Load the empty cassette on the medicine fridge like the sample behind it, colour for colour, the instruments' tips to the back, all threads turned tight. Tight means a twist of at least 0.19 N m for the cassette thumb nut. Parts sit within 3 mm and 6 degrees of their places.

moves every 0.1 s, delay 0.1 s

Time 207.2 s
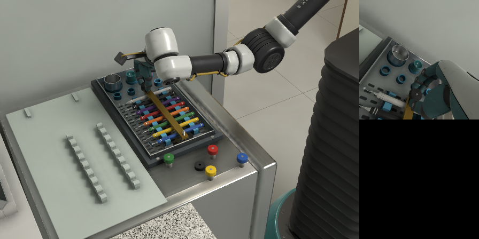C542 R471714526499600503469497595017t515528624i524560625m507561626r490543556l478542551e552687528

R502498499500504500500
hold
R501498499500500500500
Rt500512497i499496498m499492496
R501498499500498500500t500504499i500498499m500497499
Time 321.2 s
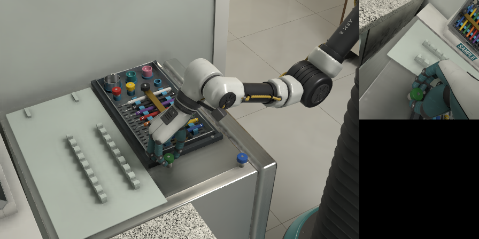C542 R489719457500600500413500451020t515529625i524563625m506564625r490540566l478539559e579695499

R501489500t501514496i499494498r500500497l501501497
R501479500i499493498m499493497r500500497
R501471500r500500497l501501497
R501468503r500500497
R499472513r500500497l500500498
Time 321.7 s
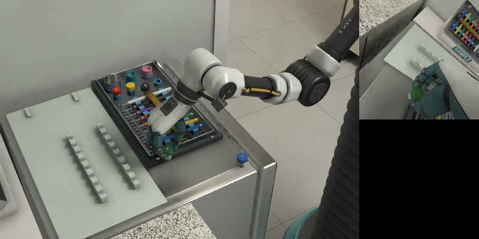C542 R489709458500600500413500451018t515530624i524563625m506564625r490540561l479540555e577692499

R495477525r500501497l500500498
R491486540
R488494553r500501498l500501498
R487498561
R487499561
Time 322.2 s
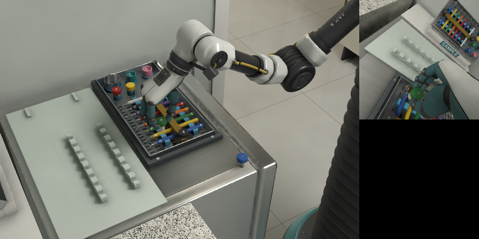C542 R483703481500600500413500451018t515530624i524563625m506564625r490541557l478541552e570691519

R486498561500501501500r500501499l500501499
R486497563
R487498563
R487498562
R486498561t501514496r499501499
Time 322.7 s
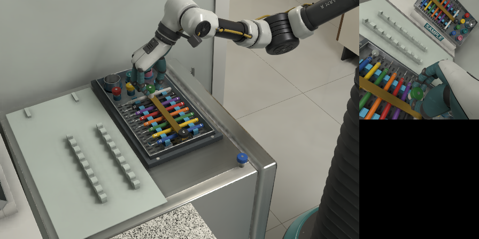C542 R475703514500600500412500452018t515530624i524563625m506564625r490542557l478542551e567683551

R487499558
R491509544t501516495i498492497m500492497
R495519529t502518494i498491497m500491497
R498522513t502519494
R500517504t501516495i499492497m500492497
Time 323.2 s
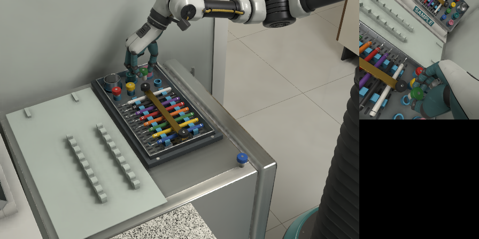C542 R470710534500600499412499452017t515530624i524562625m506563625r489543556l478542551e568676563

R501509499t501512497i499493498m500494498
hold
Rt501513496
R502498500i499494498
hold
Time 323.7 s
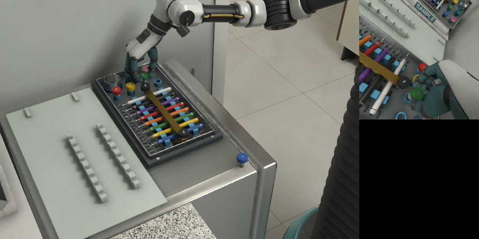C542 R470713534500600500412499452018t515530624i524563625m506564625r489543556l478542551e568677562

R502499500501500501500
R502499500
hold
hold
R502501500500499500500
R502503500
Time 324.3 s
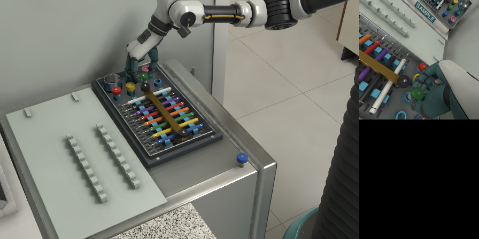C542 R470713534499600500412499452018t515530624i524563625m506564625r489543556l478542551e569677563

R502504499500500501500
R501503499
hold
R501499500
hold
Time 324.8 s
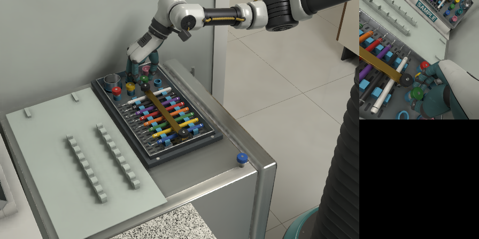C542 R470716534498600500413499451018t515530624i524563625m506564625r489543556l478542551e569678562

hold
R502500500
R502503500
R502503499
R501502499t500509498i499495499m500495498
Rt500503499i500498499m500498499
